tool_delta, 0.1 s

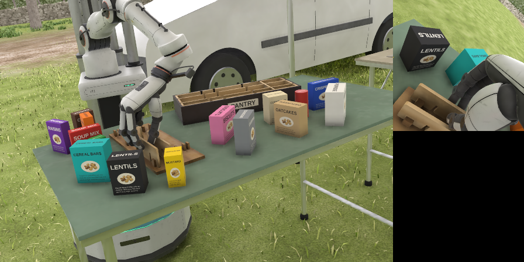R -206 426 1114, -7 100 -4, -86 -8 -50, 14, tips 21 49 177, 34 84 178, 9 84 178, -14 57 94, -31 56 85. Base. Camera 491, -4 34 94, 99 12 0

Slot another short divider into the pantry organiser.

R500500499500500500494t500504500i500496500m500497500r500500500l500500500
